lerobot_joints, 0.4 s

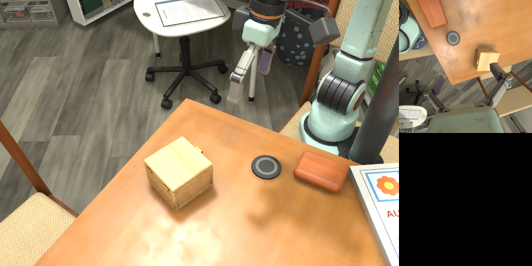R joints -48 -13 -6 96 15 86 57, 210 163 908, 14 14 -98, 49 85 19, 92. Camera 262 569 1252, 4 -68 -73, -100 -1 -4
{"j1.pos": -47.9, "j2.pos": -13.3, "j3.pos": -5.6, "j4.pos": 95.7, "j5.pos": 14.8, "j6.pos": 86.0, "j7.pos": 57.3, "grip.pos": 100}

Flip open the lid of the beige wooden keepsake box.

{"j1.pos": -56.7, "j2.pos": -23.3, "j3.pos": -17.3, "j4.pos": 113.0, "j5.pos": 14.3, "j6.pos": 65.3, "j7.pos": 72.6, "grip.pos": 31}
